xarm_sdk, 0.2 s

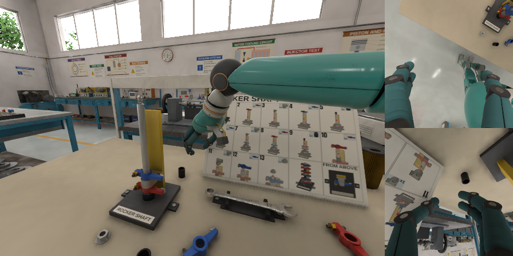R 629 25 108, 47 27 -84, -52 86 -2, 36, tips 0 -28 145, 12 26 147, -12 26 147. L 271 381 344, 0 1 -100, 16 -99 -1, 126, tips 0 75 145, 12 -74 147, -12 -74 147. Base. Head 5 15. Camera 201 8 283, 96 8 -26, 9 -100 0
right.set_servo_cartesian([629.1, 24.8, 108.4, -178.9, 32.4, -148.3])
right.set_gripper_position(244)
right.move_thumb(0.0, -27.6, 145.5)
right.move_index(11.5, 25.8, 147.0)
right.move_middle(-11.5, 25.6, 146.8)
left.set_servo_cartesian([271.2, 380.6, 343.7, -179.3, -0.1, 9.2])
left.set_gripper_position(850)
left.move_thumb(0.0, 75.1, 145.4)
left.move_index(11.5, -74.0, 146.6)
left.move_middle(-11.5, -74.0, 146.6)
base.move(0.0, 0.0, 0.0)
head.move(4.9, 14.9)

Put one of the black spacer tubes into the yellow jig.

right.set_servo_cartesian([624.1, 59.5, 87.4, -178.8, 32.5, -148.2])
right.set_gripper_position(242)
right.move_thumb(0.0, -27.3, 145.4)
right.move_index(11.5, 25.7, 147.1)
right.move_middle(-11.5, 25.7, 146.7)
left.set_servo_cartesian([271.2, 380.9, 343.5, -179.4, -0.1, 9.2])
base.move(0.1, -0.3, 0.0)
